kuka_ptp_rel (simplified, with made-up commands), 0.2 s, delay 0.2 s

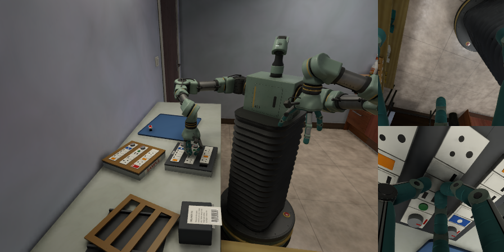R joints 93 35 -100 98 -119 97 -88, 512 -171 63, 1 0 -100, 52 -86 0, 9, tips 0 -23 146, 6 4 146, -6 3 146. L joints 117 58 -82 121 -113 138 -74, 354 280 295, 0 0 -100, 0 -100 0, 142, tips 0 82 147, 71 -41 147, -71 -41 147. Torso joints 326. Base. Camera 1161 496 658, -62 -65 -43, -72 69 -1

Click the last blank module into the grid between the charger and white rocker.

R: PTP_REL {A1 -0.02, A2 -0.08, A3 -0.02, A4 -0.25, A5 0.08, A6 -0.01, A7 -0.18}
R: GRIP(14.8)
R: SET_thumb({thumb_x 0.0, thumb_y -2.1, thumb_z 0.6})
R: SET_index({index_x 1.6, index_y -0.4, index_z 1.0})
R: SET_middle({middle_x -1.6, middle_y 2.5, middle_z 1.7})
L: PTP_REL {A1 -0.02, A2 -0.09, A3 -0.11, A4 -0.21, A5 -0.07, A6 -0.01, A7 -0.13}
